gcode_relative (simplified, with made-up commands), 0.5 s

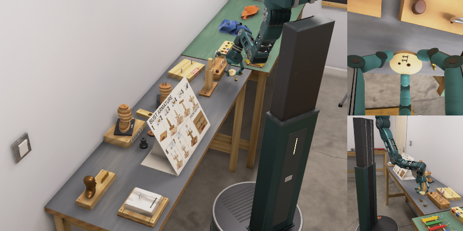R 507 -117 74, 20 -7 -98, 32 -94 13, 47, tips 0 -32 152, 28 16 151, -28 16 152. Base. Camera -1311 1330 1409, 70 -41 -58, -50 -87 0

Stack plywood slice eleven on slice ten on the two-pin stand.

G91 G1 X21.1 Y-31.1 Z5.8 A-15.2 B-4.6 C29.9 S32.3
